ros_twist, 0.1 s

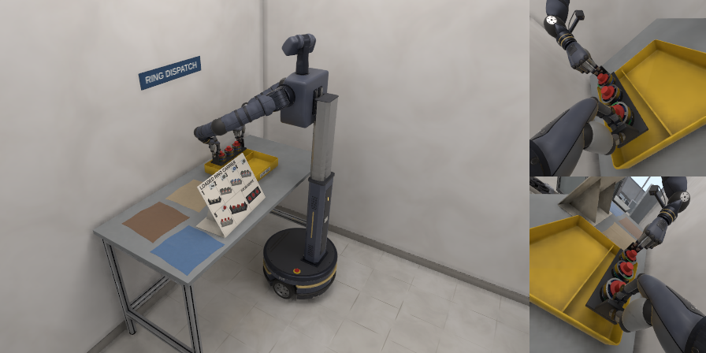R 536 -50 140, -1 -1 -100, -1 100 -1, 3, tips 15 39 124, 23 57 126, 7 57 125, -10 43 56, -22 41 51. L 530 229 138, -1 0 -100, 0 100 0, 4, tips 13 -40 124, 23 -58 126, 6 -58 125, -10 -43 56, -22 -42 51. Base. Camera -905 1826 1246, 47 -72 -51, -84 -55 0

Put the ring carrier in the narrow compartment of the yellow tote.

right_twist: {linear: {x: -0.002, y: -0.004, z: -0.023}, angular: {x: 0.00, y: 0.00, z: 0.00}}
right_gripper: {position: 0.000}
right_thumb: {thumb_x: 0.000, thumb_y: 0.000, thumb_z: 0.000}
right_index: {index_x: 0.000, index_y: 0.000, index_z: 0.000}
right_middle: {middle_x: 0.000, middle_y: 0.000, middle_z: 0.000}
right_ring: {ring_x: 0.000, ring_y: 0.000, ring_z: 0.000}
right_little: {little_x: 0.000, little_y: 0.000, little_z: 0.000}
left_twist: {linear: {x: -0.006, y: 0.003, z: -0.023}, angular: {x: 0.00, y: 0.00, z: 0.00}}
left_gripper: {position: 0.000}
left_thumb: {thumb_x: 0.000, thumb_y: 0.000, thumb_z: 0.000}
left_index: {index_x: 0.000, index_y: 0.000, index_z: 0.000}
left_middle: {middle_x: 0.000, middle_y: 0.000, middle_z: 0.000}
left_ring: {ring_x: 0.000, ring_y: 0.000, ring_z: 0.000}
left_little: {little_x: 0.000, little_y: 0.000, little_z: 0.000}
cmd_vel: {linear: {x: 0.000, y: 0.000}, angular: {z: 0.00}}
